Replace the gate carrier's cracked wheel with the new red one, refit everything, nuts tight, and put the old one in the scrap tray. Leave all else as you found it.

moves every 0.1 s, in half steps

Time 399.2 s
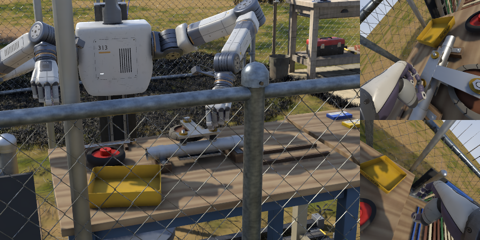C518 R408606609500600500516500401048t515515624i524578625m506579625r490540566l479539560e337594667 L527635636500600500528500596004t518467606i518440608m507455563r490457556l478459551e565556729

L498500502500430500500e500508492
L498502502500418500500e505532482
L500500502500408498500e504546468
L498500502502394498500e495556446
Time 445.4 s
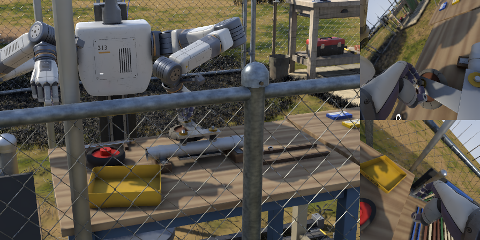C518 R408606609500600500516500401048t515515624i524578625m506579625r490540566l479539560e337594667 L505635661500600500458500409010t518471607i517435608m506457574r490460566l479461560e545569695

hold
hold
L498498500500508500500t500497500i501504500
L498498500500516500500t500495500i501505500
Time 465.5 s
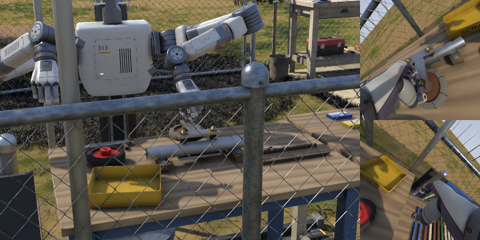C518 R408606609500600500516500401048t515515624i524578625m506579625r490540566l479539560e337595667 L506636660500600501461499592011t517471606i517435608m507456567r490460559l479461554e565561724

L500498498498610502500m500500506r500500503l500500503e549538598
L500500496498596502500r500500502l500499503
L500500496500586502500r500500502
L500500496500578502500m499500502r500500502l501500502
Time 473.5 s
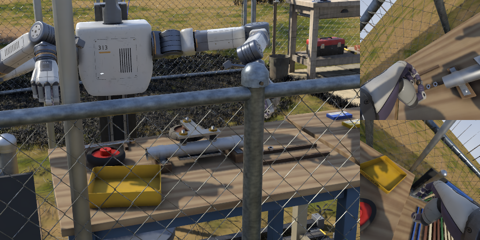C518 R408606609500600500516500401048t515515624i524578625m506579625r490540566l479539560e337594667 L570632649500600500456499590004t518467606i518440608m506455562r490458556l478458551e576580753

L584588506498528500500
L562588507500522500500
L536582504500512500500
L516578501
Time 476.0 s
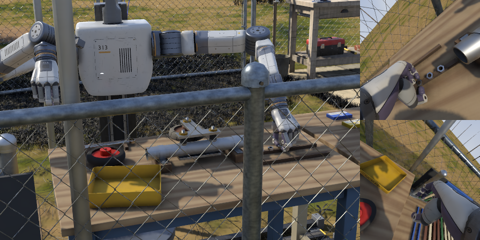C518 R408606609500600500516500401048t515515624i524578625m506579625r490540566l479539560e337594667 L584659651500600500470500595013t518473606i517434607m506456574r490459564l478460558e577585752

L496434502r500500502l501501502
L492412506
L490410508
L492424508500502500500
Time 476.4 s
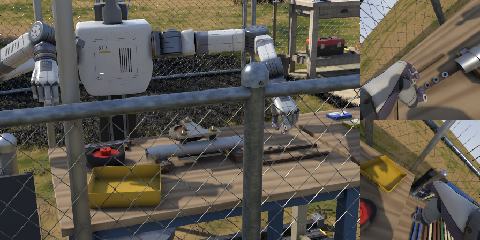C518 R408606609500600500516500401048t515515624i524578625m506579625r490540566l479539560e337594667 L583645652500600500470500595012t518473606i517434607m506457574r490459566l479461560e577584757

L494452504
hold
hold
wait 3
Lt500501503i500498504m500500502
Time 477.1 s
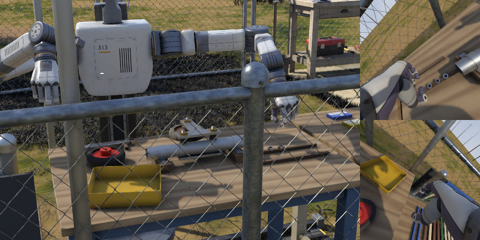C518 R408606609500600500516500401048t515515624i524578625m506579625r490540566l479539560e337594667 L582639652500600500471500596012t518473606i517434607m506457574r490459566l479461560e577584758

Lt500508511i499489513m499498516
Lt500522517i501475517m498481539
Lt499533514i504466512m499457547
Lt498531507i506476505m501447534
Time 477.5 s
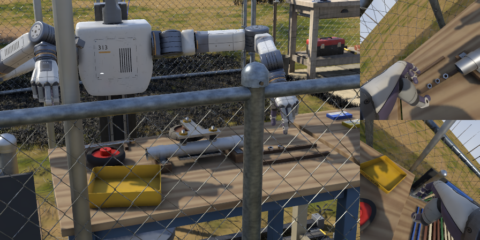C518 R408606609500600500516500401048t515515624i524578625m506579625r490540566l479539560e337594667 L582639652500600500471500596068t517499624i519402626m504430620r490459566l479461560e577584758

Li506489500m502459514
Lt498508499i503495499m501474502
Lm500488499
hold
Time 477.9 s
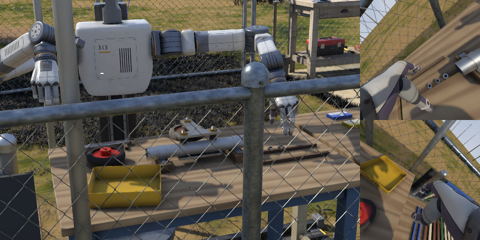C518 R408606609500600500516500401048t515515624i524578625m506579625r490540566l479539560e337594667 L582639652500600500471500596096t515512623i523396625m506395626r490459566l479461560e577584758

L496496500500502500500t500492501i500507500m500506499
L478482497500516500500t500487502i500512501m500512500
L458464494500532500500t500485501i501512500m500512500
L438446493500548500500t500488500i501511500m500512500
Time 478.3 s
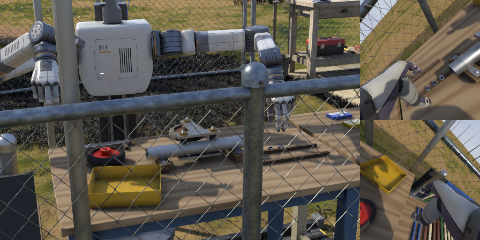C518 R408606609500600500516500401048t515515624i524578625m506579625r490540566l479539560e337594667 L577635651500600500484500599076t515498625i524408625m506406625r490459566l479461560e577584758

L426440492500558500500t500490500i500511500m500512500
L417440490500564500500t500499500i500502500m500502500
L409448486500568500500t500492500i500505500m500504500r500500499l500500499
L403460485500568500500t500498500i500501500m500501500r500501500l500499500
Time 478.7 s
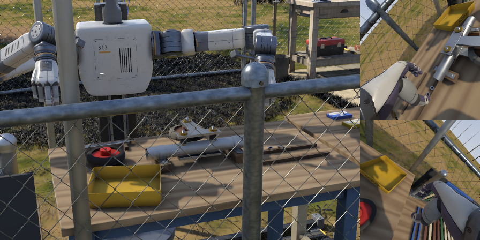C518 R408606609500600500516500401048t515515624i524578625m506579625r490540566l479539560e337594667 L563625650500600500520500598064t515493625i524414626m506413625r490459566l479461559e577581754

L399474485500568500500t500491500i500505500m500506500r500500499l500500499e494476452
L399488485500566500500t500499500i500501500m500503500r500500501l500500501
L397494483500564500500t500494500i500504500m500503500r499500500l500500499
L397500481500564502500t500502500i500500499m501500500r500500501l500500501
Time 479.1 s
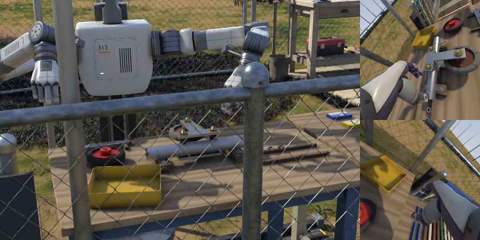C518 R408606609500600500516500401048t515515624i524578625m506579625r490540566l479539560e337594667 L544621647501600500561500580054t515486625i524418626m506418625r490460566l479461559e575577744

L397502481500564502500i500499500
L395504483500564500500i500498500e476486421
L397506483500562500500e472488421
L409514484500554500500e470492425
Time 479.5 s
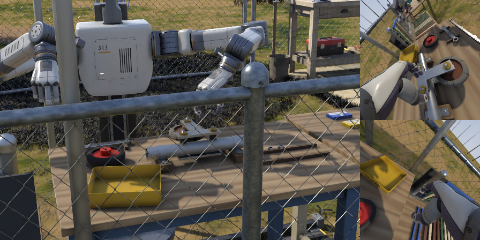C518 R408606609500600500516500401048t515515624i524578625m506579625r490540566l479539560e337594667 L523622643501600499588500547056t515488625i524417625m507417625r490460566l478461560e571575730

L427526488500542500500
L450540492500524500500
L470550497
L484546499
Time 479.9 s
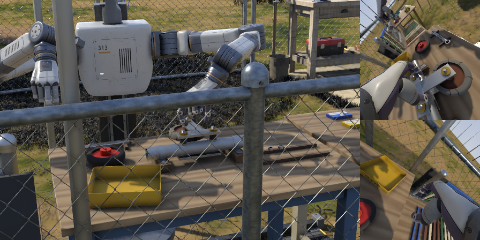C518 R408606609500600500516500401048t515515624i524578625m506579625r490540566l479539560e337594667 L512630642501600500596500529056t515488625i524417625m507417625r490460566l478461560e567577721

L492538500
L496530500
L498524500
L500514500
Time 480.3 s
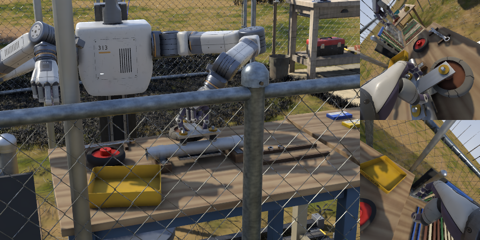C518 R408606609500600500516500401048t515515624i524578625m506579625r490540566l479539560e337594667 L511636642500600500596500529056t515488625i524417625m507417625r490460566l478461560e567579720

hold
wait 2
Lt500493500i500507500m499507500
Lt500488500i500512500m499512500
Li500512500m500512500
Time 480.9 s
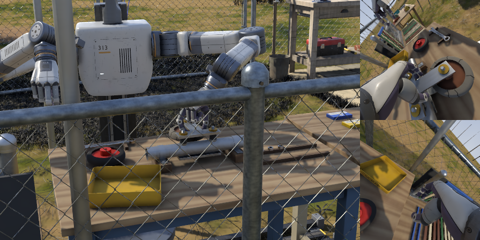C518 R408606609500600500516500401048t515515624i524578625m506579625r490540566l479539560e337594667 L511636642500600500596500529045t515483625i524423626m506423625r490460566l478461560e567580720

Lt500489500i500511500m500511500
Lt500494498i499503499m500503498r500500499l500500499
Lt501482495i499508498m500508497r500500497l501500497
Lt503470490i498513496m499512494
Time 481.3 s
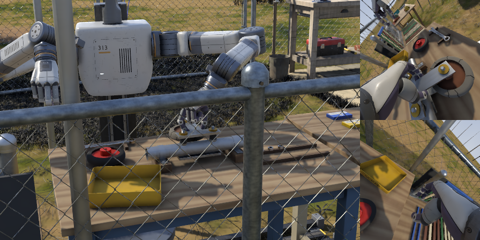C518 R408606609500600500516500401048t515515624i524578625m506579625r490540566l479539560e337594667 L511636642500600500596500529036t515479625i524428625m506428625r490460565l479461559e567580720

Lt503470490i499514496m499513495r500500497
Lt503469490i498517496m499516495r500500497l501500497
hold
Lr500500497
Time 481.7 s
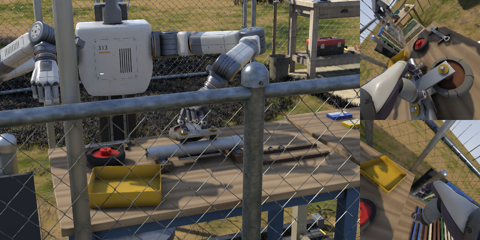C518 R408606609500600500516500401048t515515624i524578625m506579625r490540566l479539560e337594667 L511636642500600500596500529034t515478624i523429625m506428625r491460561l480461555e567580720

Lr500500497l500500498
hold
Lr499499497l500499498
L500494500
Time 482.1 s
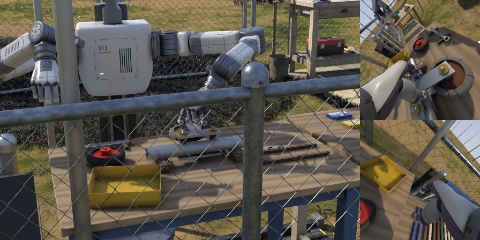C518 R408606609500600500516500401048t515515624i524578625m506579625r490540566l479539560e337594667 L511636642500600500596500529034t515478624i523429625m506429625r490460558l479460553e567580720

L500488500
L500480500r500499499l500499499e498488498
L500474500e498482500
L498468502
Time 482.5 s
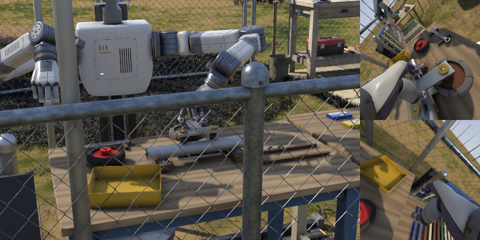C518 R408606608500600500516500401048t515515624i524578625m506579625r490540566l479539560e337594667 L511634642500600500596500529034t515478624i523429626m506429626r490459557l479459552e567578720

L498462502r500499499l500499499
L502454502
L506446504
L524448509
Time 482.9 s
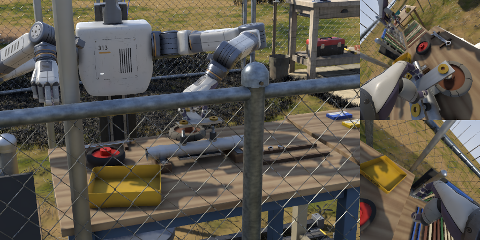C518 R408606608500600500516500401048t515515624i524578625m506579625r490540566l479539560e337594667 L512625642500600500596500529034t515478624i523429626m506429626r490458556l478458551e567576721

L549460516
L575476522498500500500
L589488528e520504545
R516500509500498500500 L594492529e518502545
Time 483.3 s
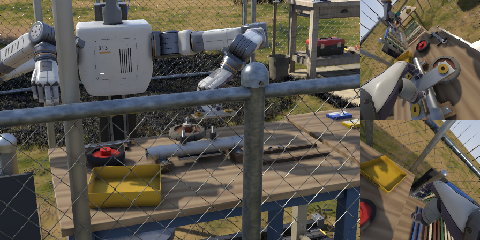C518 R408606608500600500517500401048t515515624i524578625m506579625r490540566l479539560e337594667 L526621646500600499596500529034t515478624i523429626m506429626r490458556l478458551e570576728

R539502522500494500500 L594492529
R568504539500492500500 L593490527
R589504550500490500500 L593490527498500498500
R599504553500490500500 L593492527
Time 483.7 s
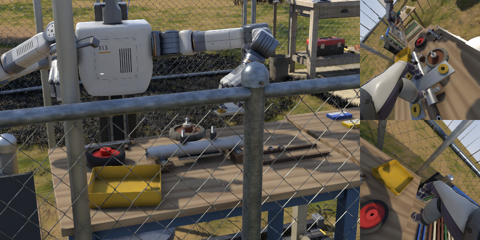C518 R422607616500600500522500402048t515515624i524578625m506579625r490540566l479539560e343594663 L544620651501600498596500529034t515478624i523429626m506429626r490458556l478458551e573578736

R601504555500488500500 L592492530
R601504555500488500500 L590492530e505500526
R599506555500488500500 L587492528498500500500
R599506555500490500500 L577492524
